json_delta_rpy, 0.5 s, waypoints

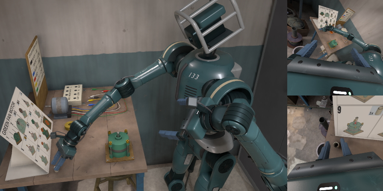R 719 -83 39, 61 14 -78, 21 -98 0, 34. L 346 343 505, 39 -81 -43, -72 -56 40, 110. Base. Camera 653 940 973, -29 -81 -51, -94 34 0

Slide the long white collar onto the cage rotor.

{"right": {"position": {"x": -0.1, "y": -0.6, "z": -4.6}, "rotation": {"roll": -0.1, "pitch": -0.2, "yaw": 0.0}, "grip": 0.08}, "left": {"position": {"x": -0.3, "y": 0.1, "z": 0.3}}, "base": {"forward": -0.1, "left": -0.1, "turn_left": 0.0}}
